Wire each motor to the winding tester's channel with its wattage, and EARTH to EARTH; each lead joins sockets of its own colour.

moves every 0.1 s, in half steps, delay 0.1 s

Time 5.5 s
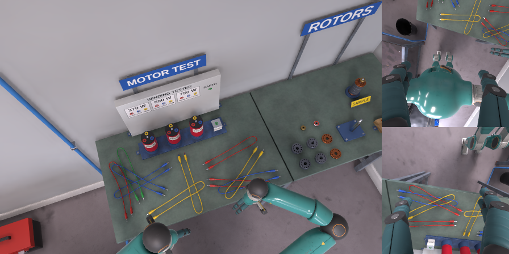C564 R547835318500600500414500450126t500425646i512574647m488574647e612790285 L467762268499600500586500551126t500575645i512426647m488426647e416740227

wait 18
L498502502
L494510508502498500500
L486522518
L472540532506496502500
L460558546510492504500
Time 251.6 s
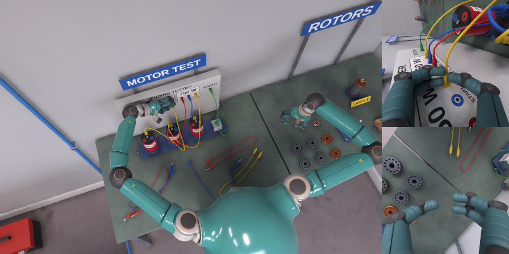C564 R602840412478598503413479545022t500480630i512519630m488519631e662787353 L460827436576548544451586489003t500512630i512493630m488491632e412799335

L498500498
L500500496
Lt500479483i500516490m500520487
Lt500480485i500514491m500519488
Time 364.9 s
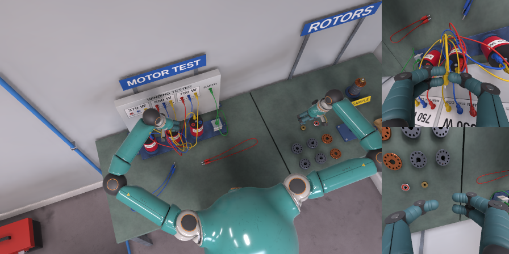C564 R623840416479598504406481471023t500480629i512519631m488519630e665787346 L457826403525594522403526501004t500513630i512493630m488490632e409789325

L398500537498464490500
L420514547498472492500
L448520545500484496500t500480486i500514491m500518489
L474516534t500479483i500516489m500520487
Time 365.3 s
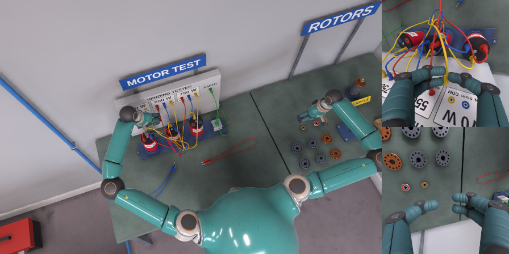C564 R623840416479598504406481471023t500480629i512519631m488519630e665787346 L435826411526592528409533474004t500513630i512493630m488490632e407791323

L490510520t500479484
L498506510t500482487i500513492m500517490
L498504506
hold
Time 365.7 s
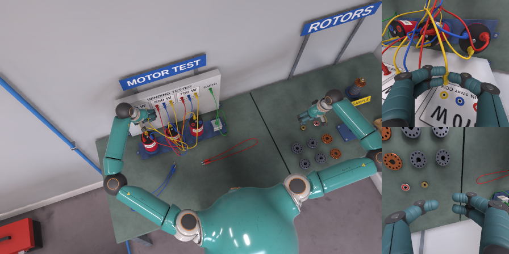C564 R623840416479598504406481471023t500480629i512519631m488519630e665787346 L431828416526592529410534472004t500512631i512493630m488490632e409793327

hold
hold
L498498508502498500500
L496496516
L496496520502498500500
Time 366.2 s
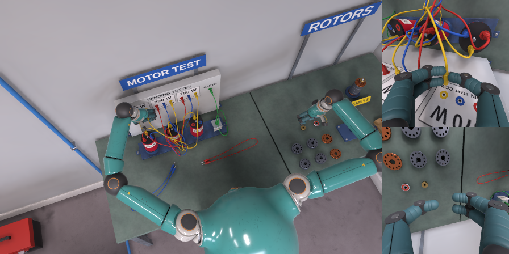C564 R623840416479598504406481471023t500480629i512519631m488519630e665787346 L431828417525592529410534472004t500512631i512493630m488490632e409793327

L496498520502498502500
L496498518
L496500514
L496500512
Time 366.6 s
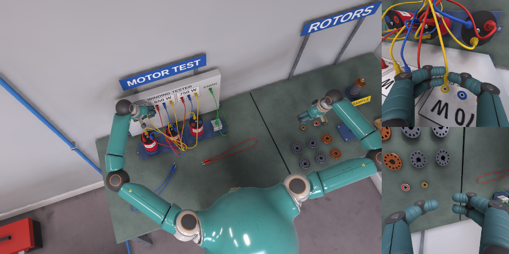C564 R623840416479598504406481471023t500480629i512519631m488519630e665787346 L430828422524592531410533471004t500512631i512493630m488490632e411793331

L496500512t500481486i500514491m500518489
L496502514
L496502514t500479484i500515490m500519488
Lt500478482i500517488m500521486
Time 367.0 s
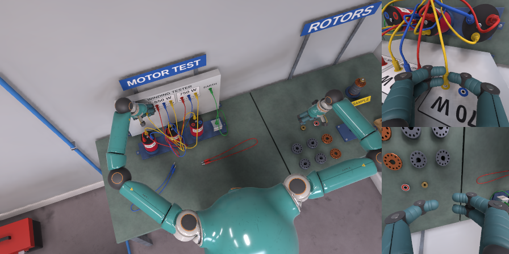C564 R623840416479598504406481471023t500480629i512519631m488519630e665787346 L429828424524592531410533471004t500512631i512493631m488490632e413793333

Lt500477481i500518487
L498502506
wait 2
L496502512
L494502520
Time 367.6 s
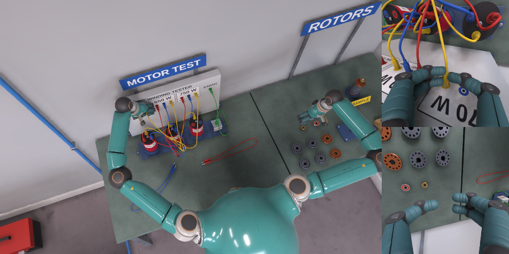C564 R623840416479598504406481471023t500480629i512519631m488519630e665787346 L429828424524592531410533471004t500512631i512493631m488490632e413793334

L492502522
L494502520
hold
hold
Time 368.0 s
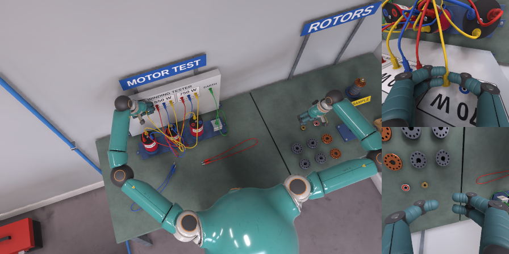C564 R623840416479598504406481471023t500480629i512519631m488519630e665787346 L429828426524592530410533471003t500512630i512493630m488490632e415793336

hold
L496502510
L498502502
L500502498
